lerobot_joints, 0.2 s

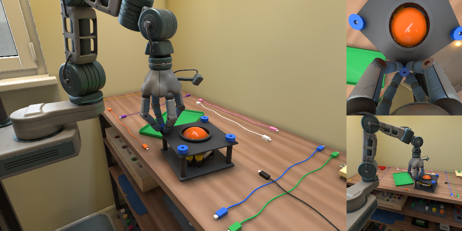R joints 8 57 5 114 0 62 122, 363 -319 95, 0 1 -100, -99 11 0, 18, tips 0 -19 156, 19 0 157, 0 18 157, -18 0 157. Torso joints 572. Base. Camera 95 -787 345, 50 78 -38, 83 -55 -3
{"j1.pos": 8.2, "j2.pos": 56.8, "j3.pos": 5.0, "j4.pos": 113.6, "j5.pos": -0.2, "j6.pos": 61.7, "j7.pos": 121.6, "grip.pos": 11, "thumb_x.pos": 0.0, "thumb_y.pos": -18.7, "thumb_z.pos": 156.4, "index_x.pos": 19.2, "index_y.pos": 0.0, "index_z.pos": 156.6, "middle_x.pos": 0.0, "middle_y.pos": 18.2, "middle_z.pos": 156.9, "ring_x.pos": -17.6, "ring_y.pos": 0.0, "ring_z.pos": 157.5, "t1.pos": 572.2, "forward.pos": 0.0, "left.pos": 0.0, "turn_left.pos": 0.0}

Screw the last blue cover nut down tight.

{"j1.pos": 5.8, "j2.pos": 59.4, "j3.pos": 6.3, "j4.pos": 111.9, "j5.pos": 0.5, "j6.pos": 62.0, "j7.pos": 148.3, "grip.pos": 2, "thumb_x.pos": 0.0, "thumb_y.pos": -8.3, "thumb_z.pos": 151.4, "index_x.pos": 2.6, "index_y.pos": 0.0, "index_z.pos": 148.6, "middle_x.pos": 0.0, "middle_y.pos": 0.4, "middle_z.pos": 148.3, "ring_x.pos": 0.3, "ring_y.pos": 0.0, "ring_z.pos": 147.9, "t1.pos": 572.2, "forward.pos": 0.0, "left.pos": 0.0, "turn_left.pos": 0.0}
